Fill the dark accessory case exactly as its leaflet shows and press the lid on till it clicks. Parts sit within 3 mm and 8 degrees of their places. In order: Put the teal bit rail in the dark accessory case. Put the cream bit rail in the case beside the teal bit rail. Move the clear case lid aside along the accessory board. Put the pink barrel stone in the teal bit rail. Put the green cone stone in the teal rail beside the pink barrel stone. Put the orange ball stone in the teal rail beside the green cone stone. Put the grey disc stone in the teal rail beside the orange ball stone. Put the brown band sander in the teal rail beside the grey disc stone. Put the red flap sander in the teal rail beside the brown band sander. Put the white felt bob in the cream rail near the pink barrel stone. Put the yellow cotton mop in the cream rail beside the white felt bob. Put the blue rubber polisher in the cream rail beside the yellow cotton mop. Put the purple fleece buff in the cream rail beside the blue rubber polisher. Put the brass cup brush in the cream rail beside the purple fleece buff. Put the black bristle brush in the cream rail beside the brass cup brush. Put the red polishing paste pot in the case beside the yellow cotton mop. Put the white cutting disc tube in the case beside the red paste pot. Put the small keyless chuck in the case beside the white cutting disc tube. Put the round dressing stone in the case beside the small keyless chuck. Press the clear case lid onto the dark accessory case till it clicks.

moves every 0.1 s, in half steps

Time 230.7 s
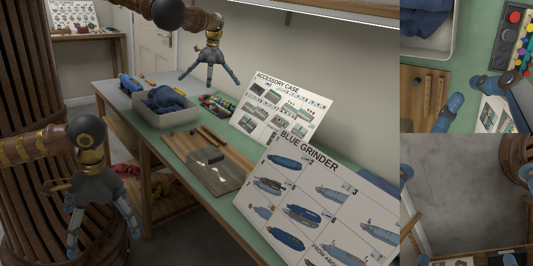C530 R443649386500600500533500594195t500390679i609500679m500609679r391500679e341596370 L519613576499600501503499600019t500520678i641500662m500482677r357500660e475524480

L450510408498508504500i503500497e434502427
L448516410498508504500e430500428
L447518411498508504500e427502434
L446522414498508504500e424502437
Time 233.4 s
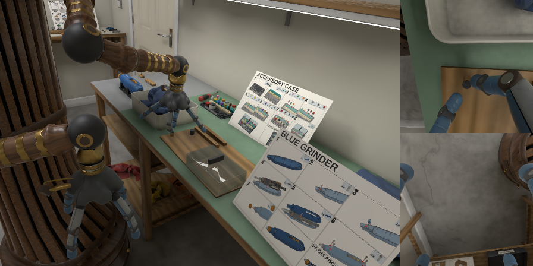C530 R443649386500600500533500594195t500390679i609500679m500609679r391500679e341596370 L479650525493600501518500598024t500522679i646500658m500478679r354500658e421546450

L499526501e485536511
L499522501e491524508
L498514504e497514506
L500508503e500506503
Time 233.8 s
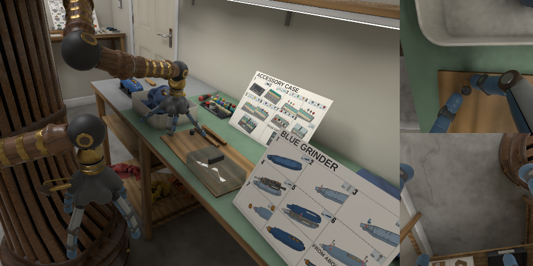C530 R443649386500600500533500594195t500390679i609500679m500609679r391500679e341596370 L479655525493600501518500598024t500522679i646500658m500478679r354500658e419551451

hold
hold
Lt500497500m500503500
Lt500494500m500505500
hold
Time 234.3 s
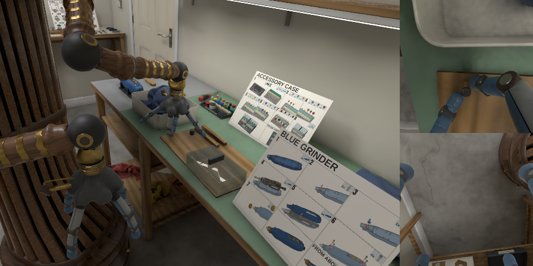C530 R443649386500600500533500594195t500390679i609500679m500609679r391500679e341596370 L480655525493600501518500598019t500519679i646500658m500480679r354500658e419552451

Lt500494500m500505500
Lt500494500m500505500
Lt500498499m500503499
Lt500496496i496500503m500507495r503500503
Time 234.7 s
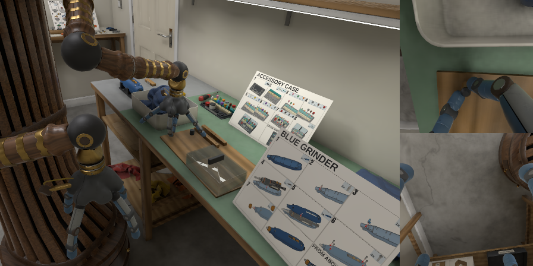C530 R443649386500600500533500594195t500390679i609500679m500609679r391500679e341596370 L480655526493600501518500598012t500515680i646500658m500483680r354500658e419551451

L499500501t500494495i492500506m500510493r507500506
Lt500494496i492500506r507500506
Lt500493497i492500506m500509496r508500506
Li492500506r508500506
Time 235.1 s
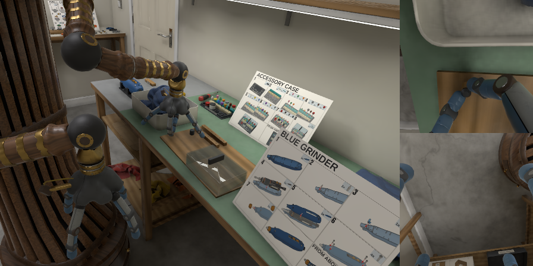C530 R443649386500600500533500594195t500390679i609500679m500609679r391500679e341596370 L479655525493600501518500598011t500515679i637500664m500484678r361500664e419551451

Li492500505r508500506
Lt500494497i492500505m500510495r508500505
L499496501i492500505r508500505
L500480503i492500504r507500504
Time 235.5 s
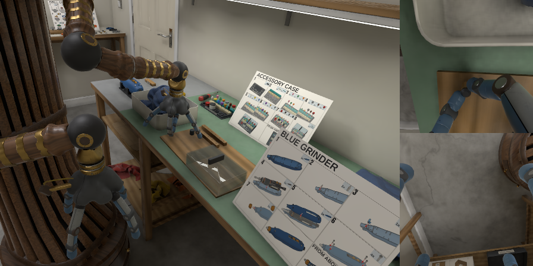C530 R443649386500600500533500594195t500390679i609500679m500609679r391500679e341596370 L479655525493600501518500598011t500514679i627500671m500484679r372500671e419551451

L501460504i492500504r508500504
L507442510500498500500i493500504e515472492
L515430519500494500500r506500503e529468496
L529430536501484499500i495500503r506500503e549466504
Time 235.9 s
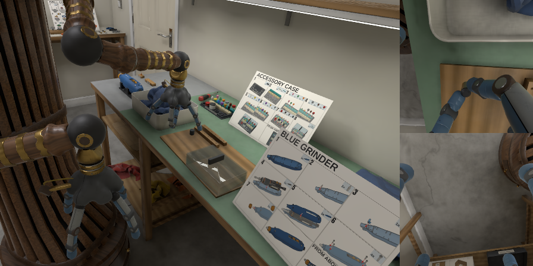C530 R443649386500600500533500594195t500390679i609500679m500609679r391500679e341596370 L481643527494600501516500599011t500514679i619500675m500484679r379500675e421546450

L543436550503476500500
L552450561503470497500
L556466565503466497500
L553478562503464497500e577486535
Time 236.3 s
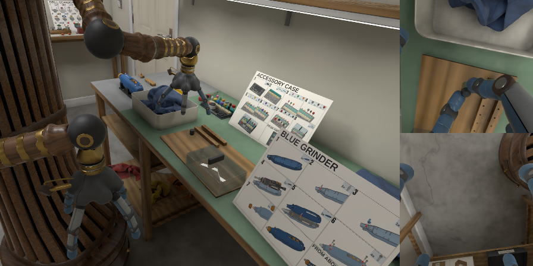C530 R443649386500600500533500594195t500390679i609500679m500609679r391500679e341596370 L492632539495600502494498600011t500514679i616500677m500484679r384500677e437542455

L552484558503464494500e569486535
L551488556503464494500e563486534
L550492555504464496500e559492538
L550496555503466494500e555496540
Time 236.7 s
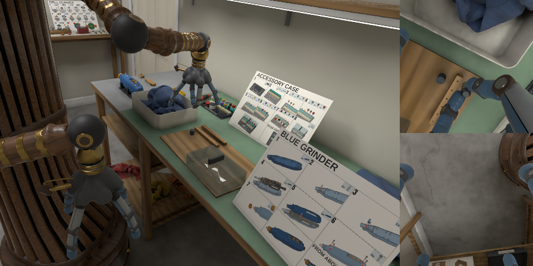C530 R443649386500600500533500594195t500390679i609500679m500609679r391500679e341596370 L504629551496600503467496594011t500514679i616500677m500484679r384500677e453539463

L547498555503466494500e553494541
L545502556503464494500e552494542
L545504556503464494500e549498545
L542508559502466493500e547498546
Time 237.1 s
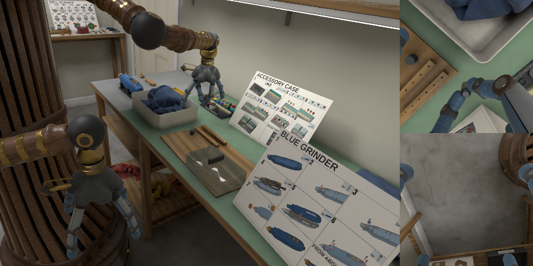C530 R443649386500600500533500594195t500390679i609500679m500609679r391500679e341596370 L515630563499600505442495581011t500514679i616500677m500484679r384500677e464537473

L542510562502466493500
L542516564502464493500
L540522569502464493500
L540530574500466494500e546510569
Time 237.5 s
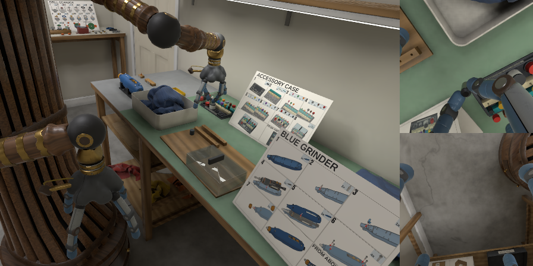C530 R443649386500600500533500594195t500390679i609500679m500609679r391500679e341596370 L523633575501600505424497565011t500514679i616500677m500484679r384500677e475539485

L538536578500468494500e546510575
L533542575502472496500e536520573
L526544568502480496500e525524564
L520544552502490496500e516526553
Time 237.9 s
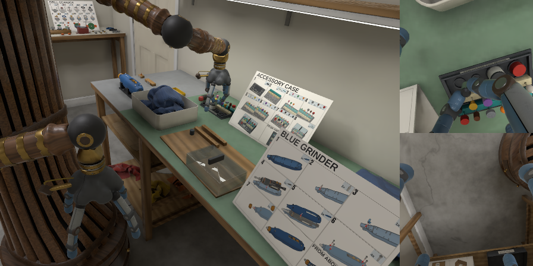C530 R443649386500600500533500594195t500390679i609500679m500609679r391500679e341596370 L533642593502600506411499545011t500514679i616500677m500484679r384500677e483542502

L511544536e508528541
L505540520500500497500e503524527
L502532509
L500516503
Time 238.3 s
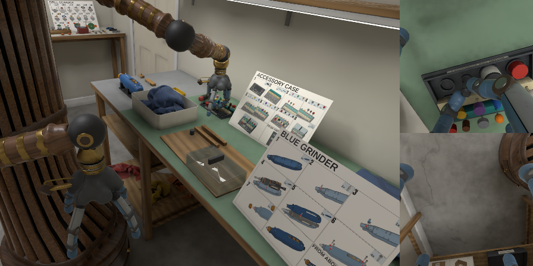C530 R443649386500600500533500594195t500390679i609500679m500609679r391500679e341596370 L535651599503600506410500543011t500514679i616500677m500484679r384500677e485547509

hold
L497498500
hold
hold
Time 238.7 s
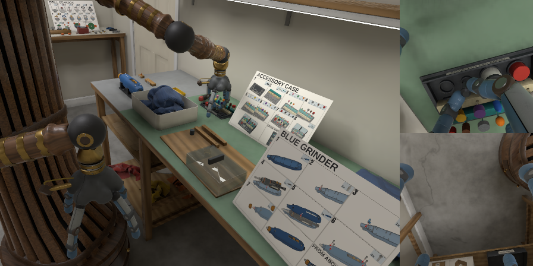C530 R443649386500600500533500594195t500390679i609500679m500609679r391500679e341596370 L535652599503600507410500544011t500514679i616500677m500484679r384500677e484547508

hold
L500498500
hold
hold
L497498500
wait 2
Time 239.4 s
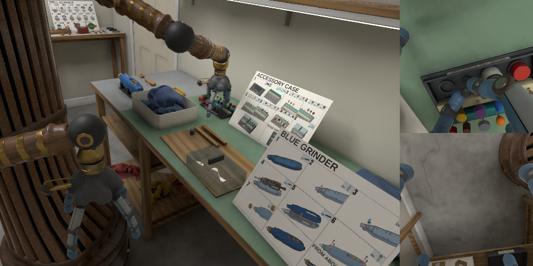C530 R443649386500600500533500594195t500390679i609500679m500609679r391500679e341596370 L535652598504600507410500544011t500514679i616500677m500484679r384500677e484547508

L500500503
L500504506
L498508507
L498508507
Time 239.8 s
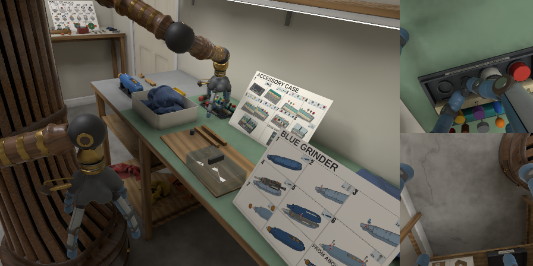C530 R443649386500600500533500594195t500390679i609500679m500609679r391500679e341596370 L535653599503600507410500544011t500514679i616500677m500484679r384500677e484548509

L500508503
L500506500
L500504497
L497502497
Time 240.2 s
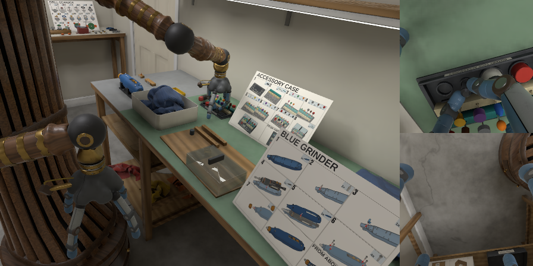C530 R443649386500600500533500594195t500390679i609500679m500609679r391500679e341596370 L535655599504600507410500544011t500514679i616500677m500484679r384500677e484549510

L493502498
hold
L497500500
L499500499
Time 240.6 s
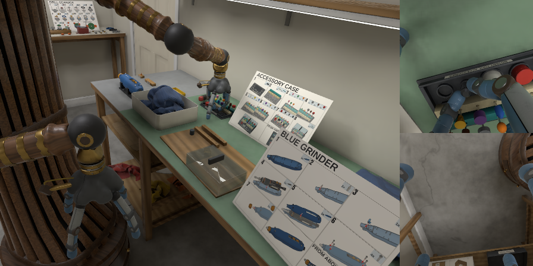C530 R443649386500600500533500594195t500390679i609500679m500609679r391500679e341596370 L535655599504600507410500544011t500514679i616500677m500484679r384500677e484549509

L500502500
L499502501
hold
hold
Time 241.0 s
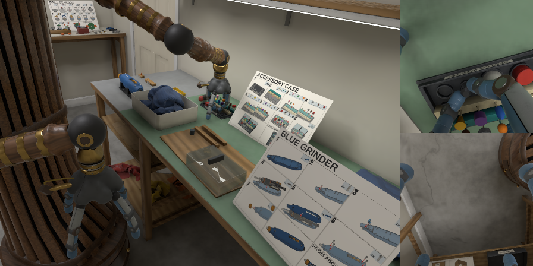C530 R443649386500600500533500594195t500390679i609500679m500609679r391500679e341596370 L535656599504600507410500544011t500514679i616500677m500484679r384500677e484550510

Lt500496498m500508496
Lt500499499m500503498
Lt500501500m500499500
Lt500501500m500498500
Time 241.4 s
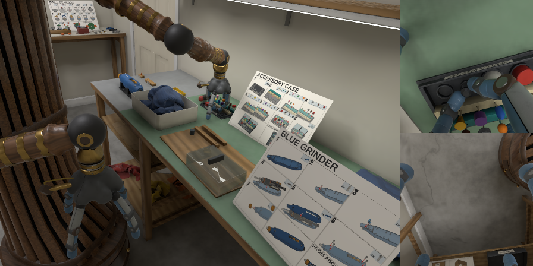C530 R443649386500600500533500594195t500390679i609500679m500609679r391500679e341596370 L535656599504600507410500544014t500516679i616500677m500483679r384500677e484550510

Lt500501500m500498500
Lt500502500m500498500
Lt500502500m500498500
Lt500503500i510500495m500499500r490500495
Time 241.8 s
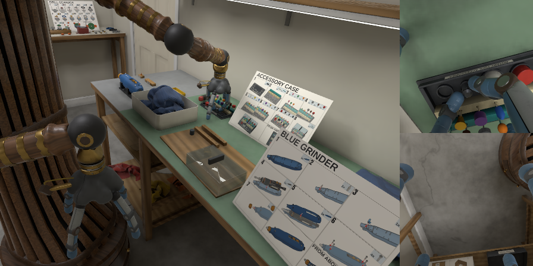C530 R443649386500600500533500594195t500390679i609500679m500609679r391500679e341596370 L535656599504600507410500544018t500518679i616500677m500480679r384500677e484550509

Li519500490r483500491
Li520500488r483500490
L499494501i516500489r485500489
L499480501i511500491r487500490
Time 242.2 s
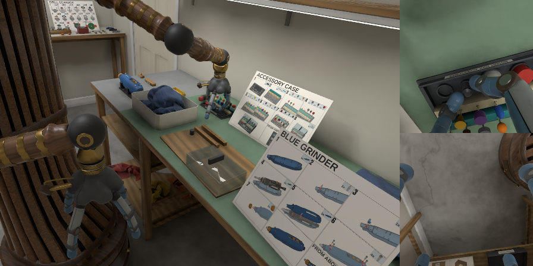C530 R443649386500600500533500594195t500390679i609500679m500609679r391500679e341596370 L535655599504600507410500544020t500520679i638500664m500480679r364500665e484549509

L497462497t500502500i509500493m500498500r489500491e505480490
L492448483t500505500i506500495m500495500r493500494e503468473
L489442464r496500497e495466459
L482446441497498503500e485464441
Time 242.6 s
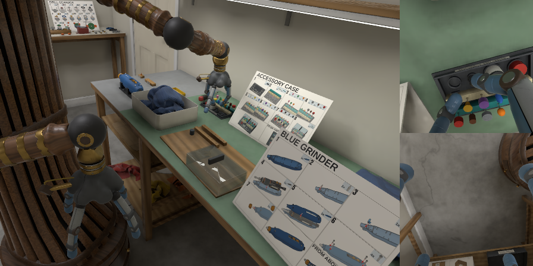C530 R443649386500600500533500594195t500390679i609500679m500609679r391500679e341596370 L533644593504600506410501543028t500524679i644500660m500476679r354500657e484543503

L476450422494498503500i502500498e479464435
L468458411493496504500e474466432
L467466406491494505500e471464435
L462474405488494505500e471464440
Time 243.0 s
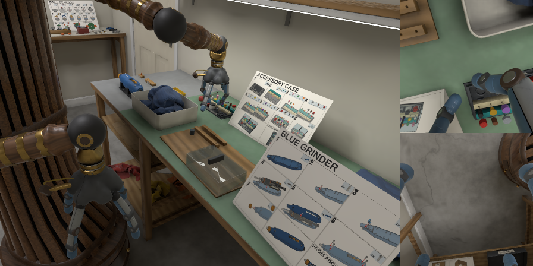C530 R443649386500600500533500594195t500390679i609500679m500609679r391500679e341596370 L527635573502600501408501540029t500525679i643500660m500475679r354500658e478535488

L458480406487494506500e469468445
L455488406487494506500e466468444
L451496407487494506500e464474449
L449504411488494508500e461480451
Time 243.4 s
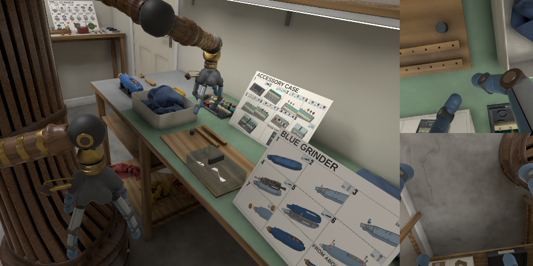C530 R443649386500600500533500594195t500390679i609500679m500609679r391500679e341596370 L516633552498600492407501536030t500525679i643500660m500475679r354500658e469528475

L446514414490496507500e458486454
L449524425491496505500e458496460
L452532438493498504500e462504467
L461538454e470508476
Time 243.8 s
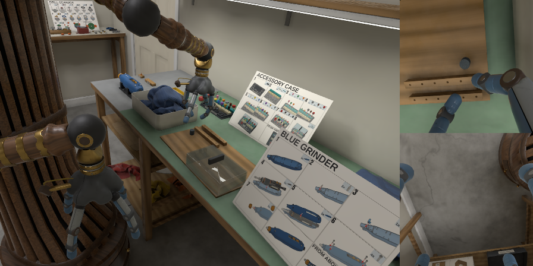C530 R443649385500600500533500594195t500390679i609500679m500609679r391500679e341596370 L507638537496599488406500534030t500525679i643500660m500475679r354500658e460526465

L470542470
L482538484
L490532495
L497518500
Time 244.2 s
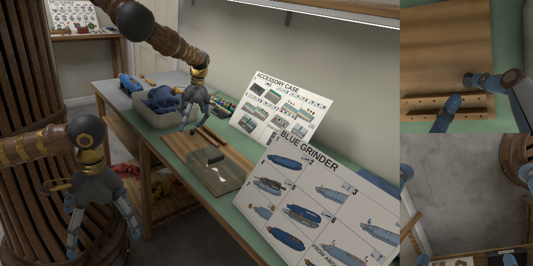C530 R443649386500600500533500594195t500390679i609500679m500609679r391500679e341596370 L502647532495599487406500534030t500525679i643500660m500475679r354500658e456530463

hold
hold
hold
L497510503
L497522503
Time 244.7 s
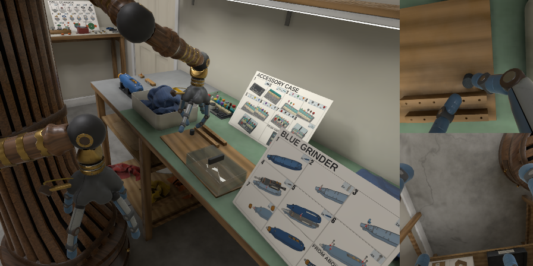C530 R443649386500600500533500594195t500390679i609500679m500609679r391500679e341596370 L502648532495599487406500534030t500525679i643500660m500475679r354500658e456531463

L498526504
L500524503e504512507
L499520501e504510507
L499514501e503508506
